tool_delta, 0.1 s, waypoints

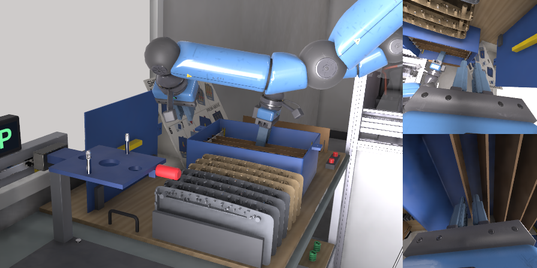R 199 448 1352, -14 99 6, -40 0 -92, 16. L -29 290 1100, 20 71 68, -96 0 28, 16. Base. Camera 549, 1 30 95, 100 -3 0

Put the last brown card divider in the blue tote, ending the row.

R499500492500500501500 L500500501 B500499500
